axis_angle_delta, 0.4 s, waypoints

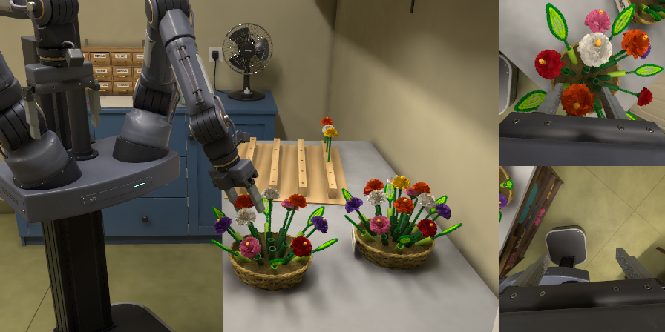R 389 -217 1204, 0 0 -100, 0 -100 0, 110. L 522 148 958, 28 32 -91, 95 7 31, 62. Base. Camera 1312 -613 1512, -67 64 -38, 69 73 2

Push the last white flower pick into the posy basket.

right position: 0.0 0.0 0.0
left position: -1.1 -0.3 2.9; rotation: -0.30 -0.93 -0.20 0.1
base: 0.0 0.0 0.0
